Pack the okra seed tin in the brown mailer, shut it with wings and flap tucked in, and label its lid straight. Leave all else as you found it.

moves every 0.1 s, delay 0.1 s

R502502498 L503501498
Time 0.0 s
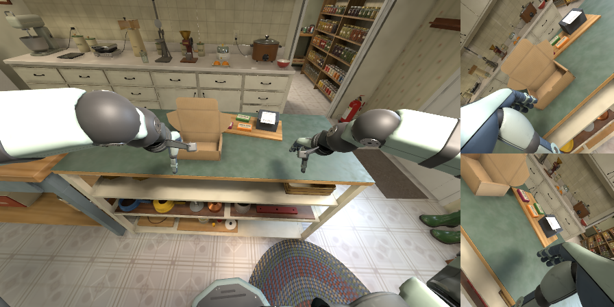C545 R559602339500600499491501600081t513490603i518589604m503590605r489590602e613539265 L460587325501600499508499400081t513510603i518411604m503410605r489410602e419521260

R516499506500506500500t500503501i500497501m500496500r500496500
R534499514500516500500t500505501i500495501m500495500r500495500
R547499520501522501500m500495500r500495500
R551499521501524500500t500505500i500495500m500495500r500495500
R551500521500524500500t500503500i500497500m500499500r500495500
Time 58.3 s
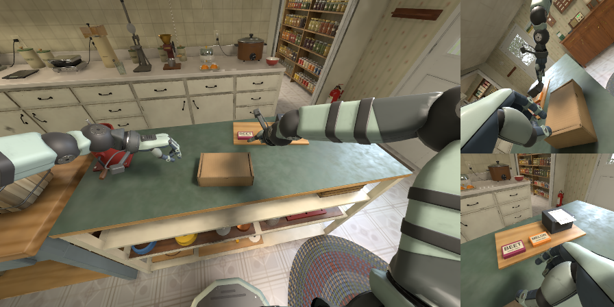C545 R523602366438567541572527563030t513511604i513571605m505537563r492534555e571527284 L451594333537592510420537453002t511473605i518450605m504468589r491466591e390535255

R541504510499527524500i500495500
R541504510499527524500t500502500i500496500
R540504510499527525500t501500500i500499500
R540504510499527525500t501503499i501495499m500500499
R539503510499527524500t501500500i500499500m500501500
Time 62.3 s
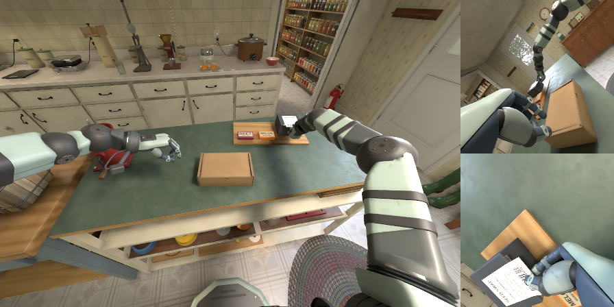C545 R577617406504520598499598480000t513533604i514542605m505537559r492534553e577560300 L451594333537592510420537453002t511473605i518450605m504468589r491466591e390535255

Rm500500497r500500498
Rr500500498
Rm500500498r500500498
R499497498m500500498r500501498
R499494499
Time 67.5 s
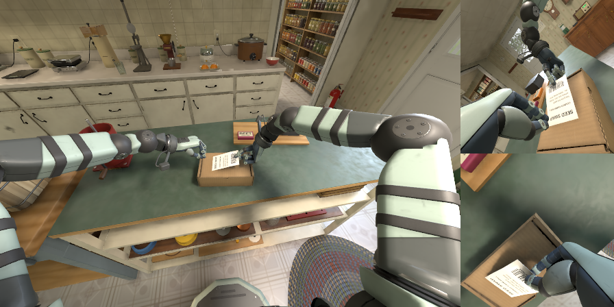C545 R504614351407537499537592489000t512533604i514542605m505538553r492536547e573544295 L469608348537592512422537450000t512463604i518456606m503457605r490458602e402542275

hold
R501499498499500500500 L509503498
R501499498498500500500 L518507498
R501500498498500500500 L523510498
R500500498498500499500 L523510498
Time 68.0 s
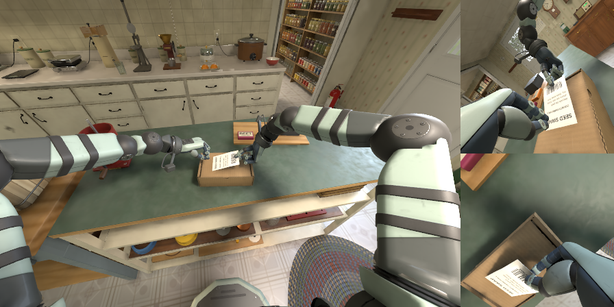C545 R504614351407537498537592487000t512533604i514542605m505538553r492536547e573544296 L474610348537592512422537449000t512463604i518456606m503457605r490458602e404542277

R499501498499500493500 L522510498501499500500
R498502498500500486500 L520510498
R497503498500500481500 L513510498
R496503498501501481500 L507510499500500500500
R496503499501501481500 L502510499
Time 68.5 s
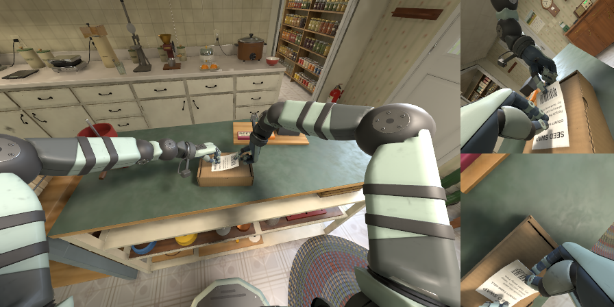C545 R503616350417555497555582486000t512533604i514542605m505538553r492536547e563540296 L483616348536592513423537449000t512463604i518456606m503457605r490458602e410544282

R498503499501500483500 L501509499
R499501499500500489500 L501508499
L501507499
R501500499500500499500 L506505499t501494498i500504498m500502499
L511505499t501490496i499507497m500503498
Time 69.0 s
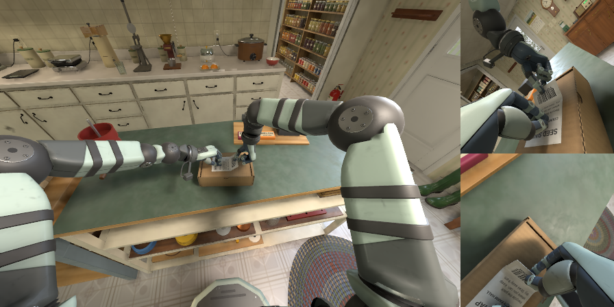C545 R503618351429571498570570486000t512533604i514542605m505538553r492536547e549537296 L484620348537592513423538449000t512462603i518456606m503457605r490458602e411546284

L514504499t502488495i499509496m500504498
L514504499
L515504499t502491497i499508497m501502499r500504500
L513504499i499507498r499500500
L509504498t502490497i498508497r500499500
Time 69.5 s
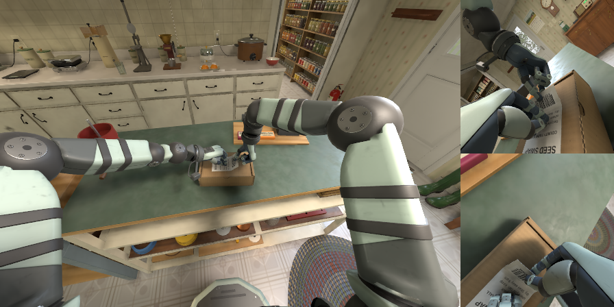C545 R503618351430571498570570486000t512533604i514542605m505538553r492536547e548537296 L490620348536592513423538449000t512460603i519457606m503458604r490459602e414546286

Lt502490496i498509496m500503499r500498500
Lt502489496i498510496
Rt502507498i502492497
hold
hold
Lt503490496i498509497
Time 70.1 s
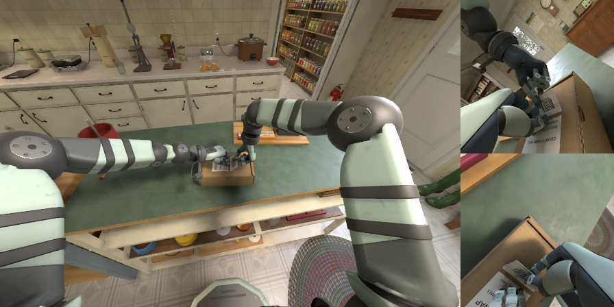C545 R503618350430571498570570486000t513533604i515542605m505538553r492536547e548537296 L492620348536592513423538449000t511459603i518457606m503457604r489458602e416546287

R501500500 Lt503491496
hold
Lt503492497i500509497m500503499
R501499500 Lt503491496
Lt503491497
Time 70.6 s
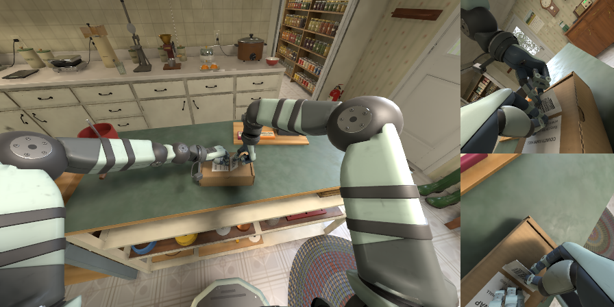C545 R503618350429571498570570486000t513533604i516542605m505538553r492536547e548537296 L492620348536592513423538449000t511460603i517456606m503457605r489458602e416546287

Rt500503499i500496498 L499503502t502493497i499506497
Rt500499500i500499500 L496503508t502496499i498505498m501502500
Ri500501500 L491502510t502498499i498504499
Rt500499500i500501500 L484503506t502496499
Rt500499500i500501500 L482503498t502495498i499505498m500503499
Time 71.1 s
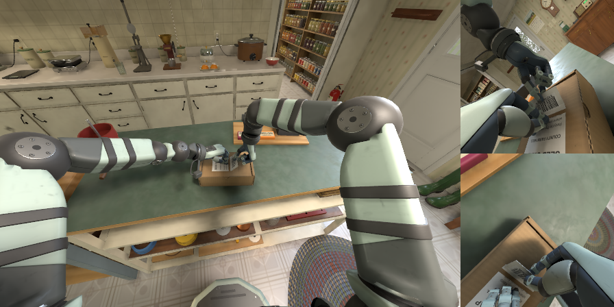C545 R503618351429571498570570486000t513532604i516543606m505538553r492536547e548537296 L490620351537592513423538449000t511460604i518458606m503456605r489458602e416547287

Ri500503500 L486503489t503492497i499508497m500504498
Rt501496499i500510500 L495503484t503487495i499511496m500506497r500502500
Rt500490500i498517499m500499504r500499504 L503503483t503490496i499509496r501500500
Ri498521497m500500505 L511503487t503491497i499508497m501505498r500499500
Rt499494501i497518497m500500505r500499504 L517503492t503496499i500505499m501504499r500499500
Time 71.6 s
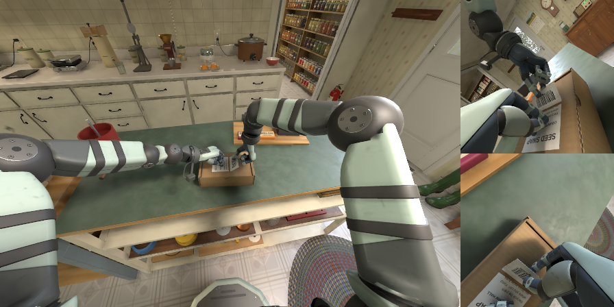C545 R503618351429571498570570486003t513527604i515549606m505537554r492536547e549537295 L487620347537592514423538449000t510459603i517458605m503455605r490459602e412546284

Rt500499500i497512497m500500505r500499504 L517503496
Ri497506499m500499504r500499504 L510503498
Ri497503501m500499503r500499504 Lt503493497i499506498m500504498
Ri498501502m500500502
Ri499500503
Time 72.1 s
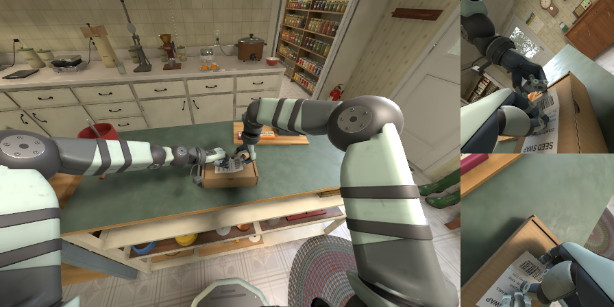C545 R503617351430571498570570487015t513522604i512564602m505536561r492534554e548537296 L492620345536592513423538449000t511460604i518458606m504456606r490458602e415545285

Ri499499502 Lt503495498i499505498
Ri499498502 Lt503494498
Ri499498502 Li499505498
Ri499497501
Ri500497501
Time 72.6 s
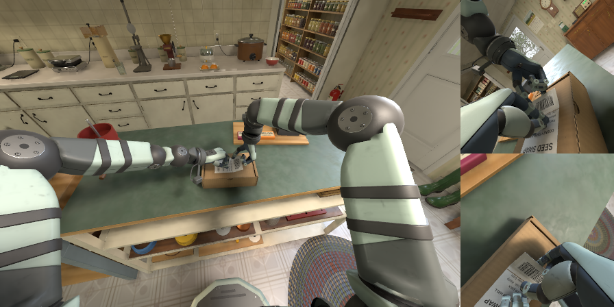C545 R504617351430571498571569486014t513522604i512561605m505537562r492534555e548537296 L492620345536592513423538449000t510461603i517459605m503457605r490458602e415545286

R498501499t499501500i500497500 L500503499
R502500499t500504500i501495500 L501503499
R506498499t500502500i501495499 L502503498499499501500
R511495500t501506499i502491498m500500498r500500498 L503503498
R515491500t500499500i500499500m500500499r500499500 L504503498500499500500
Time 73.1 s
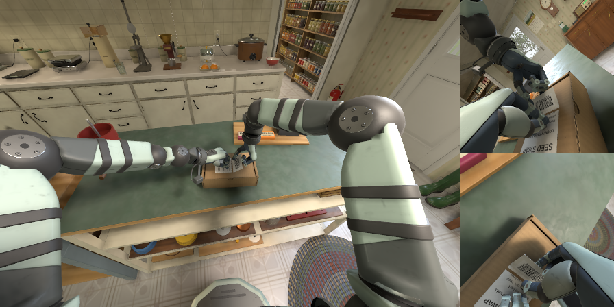C545 R504618351430571498570570486009t513525604i513555606m505537562r492534555e549537295 L492620345536592513423538449000t510461603i517460605m503456605r490458602e416545286

R522484501t500499500m500500501 L504503497
R525483498501499500500t500502499i500498499m500500501r500500501 L503503497
R520491489503497500500t500499500i499500500 L504503497499500501500i500503499
R513500481504494500500i500499500 L504503497
R509503478505493500500t500503500i500497500m500500499r500500499 L504503497499499500500
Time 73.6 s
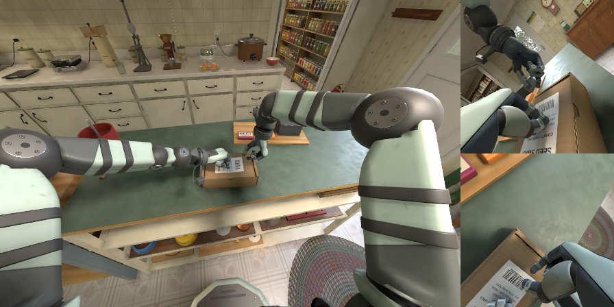C545 R514612349430571498571570489005t513526604i513551605m505537562r492534555e556532291 L493620345536592514424538448000t510460603i517460605m503456605r490458602e416544286

R508504478506493500500t500507499i501492498m500500497r500500497 L504503497t503495498
R507506480505493500500t500500501i500502500m500500499r500500499 L504503497
R506508483504494500500m500500501r500500501 L504503497t503494498e500505503
R504510491 L503503497t503492498i499505498
R502511497 L502503497500499501500
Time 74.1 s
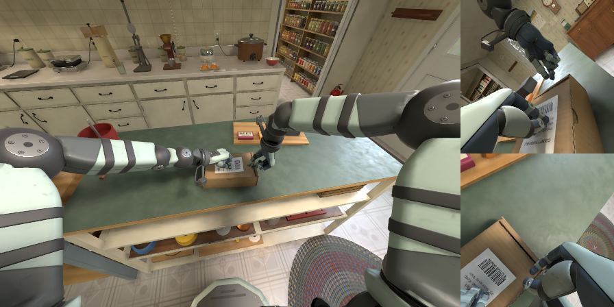C545 R517615339430571496571570504004t513527604i513551605m505537561r492534554e565528286 L495620344536592514424538447000t510460603i518459605m503457605r490458602e417545286

R501512499 L503503497t503494498
R500509499 L506503498
R500505499 L513503498499500500500
L519503499t503493498
L522503501t503493497
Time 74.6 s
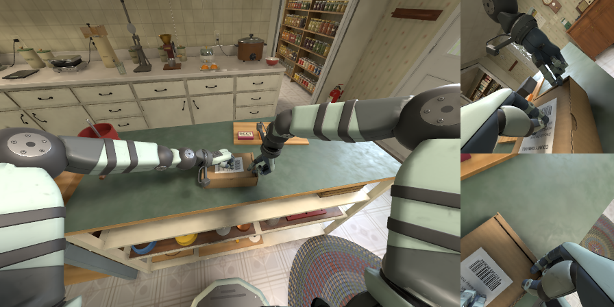C545 R518619339430571496571570505006t513526605i513551605m505537562r492534555e566530288 L498620344536592515425538446000t510460603i518458605m503456605r490458602e418545287

Ri499503501 L520503504
L512503512
L502503517t503492497i499506498
Ri499504501 L489503514t503490496i499507497m501504498
Ri499505501 L479502508
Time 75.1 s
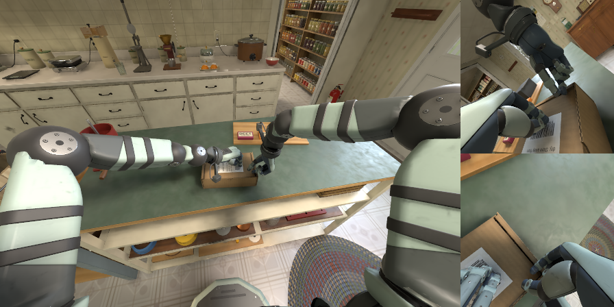C545 R518619339430571496571570505005t513526605i513550605m505537562r492534555e566530288 L505620348536592514425538446000t510460603i518458605m503457605r490458602e424547290

L473501502t504492497m500505498
L474497498t504489496i499508497m500506498
Ri499506502 L479487495
Ri499507502 L486480494t504492497i500506498
L493485496t504497499i500503499m501504498
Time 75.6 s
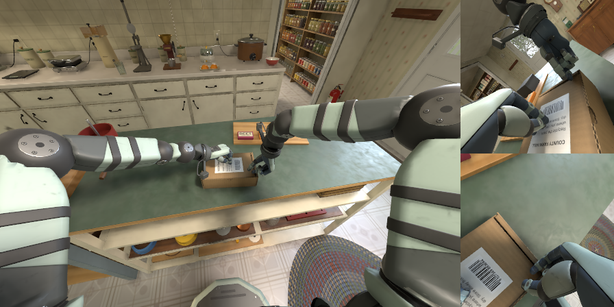C545 R518619339430571496571570505006t513526605i513551605m505537562r492534555e566530288 L494618349536592514425537446000t510459603i517459605m503455606r490458602e418545287

L498494498t504498499i500502499
Ri499506500 Li500502499m500503498
Lt503498499i500502499
L500500499t503499500i501500500m500502499
Ri499507501 Lt502499500i501499501
Ri499508501 Lt502499500
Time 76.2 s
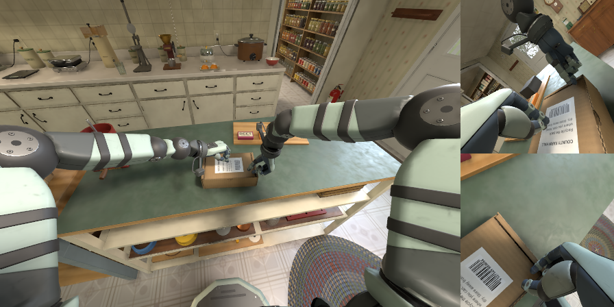C545 R518619339430571496571570505006t513526605i513551605m505537562r492534555e566530288 L493614349536592514425537446000t510462603i518461605m503456606r490458602e416542285

R501501499 Lt502500500i501499501m500501500
R501494499 L491493494t501504500i500497501m500498500r500497500
R501483499 L478483485t501515501i501488502m500489500r500491501
R504473495i499505501 L467475477t501526501i501477501m499480500r500477501
R511469489i500497500 L465473474t501525501i500476500m500479500r500481500e468486468
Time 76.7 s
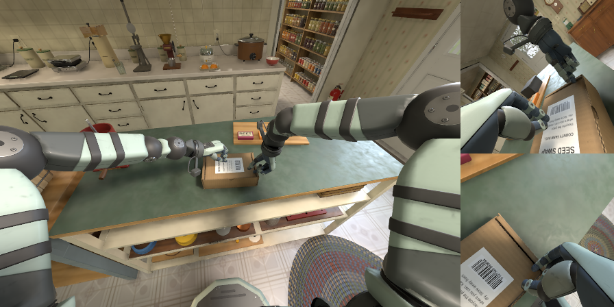C545 R518616338430571495571570504009t513526605i512558606m505537562r492534555e566528286 L488611346535592514425537446000t511465604i519456606m503453606r490455602e412540280

R520469484i501495500 L465474475i499482499
R528472481i501494499 L466474476i499491498r500492499
R531474480 L465474477i499497499
R532474479 L466475477t501500500i499500499m500499499
R531473479 L475481482t501500500
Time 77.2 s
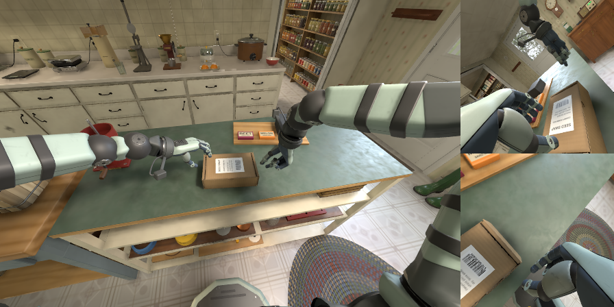C545 R529601332430571496571570505007t513525605i513553605m505537562r492534555e575521274 L470598334536592514425538446045t512490605i519432606m503432606r489433602e397533262

R530473479 L488490490
R523481484
R512492493
hold
R500500500500500500500
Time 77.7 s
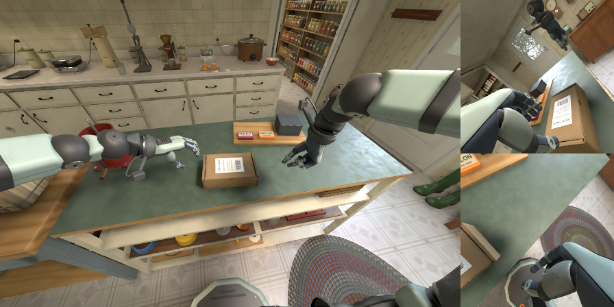C545 R541591324430571496571570505007t513525605i513553605m505537562r492534555e582517261 L464593330536592514425537446045t513490605i518432606m503432605r489432602e392532255

hold
hold
hold
hold
hold
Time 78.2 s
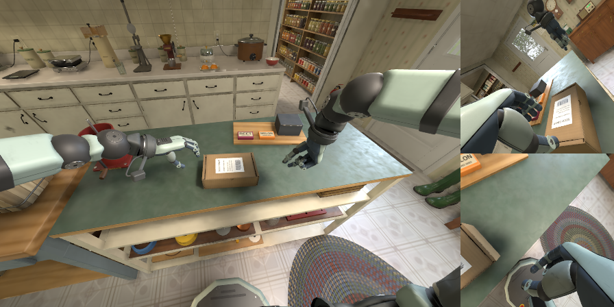C545 R541591324430571496571570505007t513525605i513553605m505537562r492534555e582517261 L464593330536592514425537446045t513490605i518432606m503432605r489432602e392532255

hold
L500500499
hold
hold
hold
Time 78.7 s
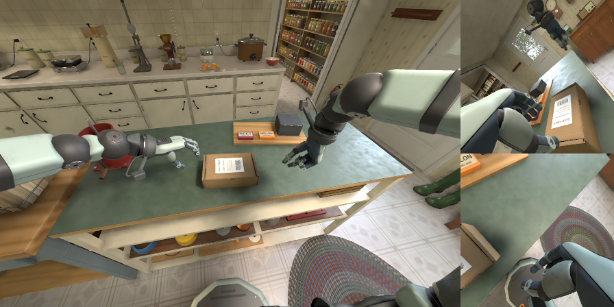C545 R541591324430571496571570505007t513525605i513553605m505537562r492534555e582517261 L464593330536592514425537446045t513490605i518432606m503432605r489432602e392532255

hold
hold
hold
hold
hold
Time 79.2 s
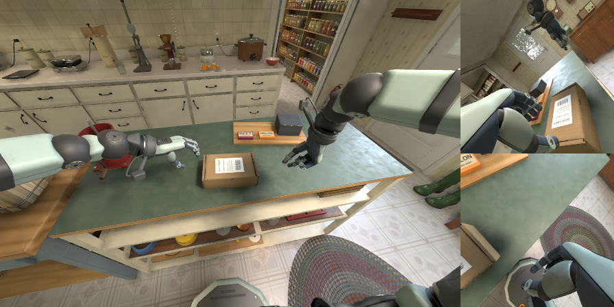C545 R541591324430571496571570505007t513525605i513553605m505537562r492534555e582517261 L464593330536592514425537446045t513490605i518432606m503432605r489432602e392532255

done
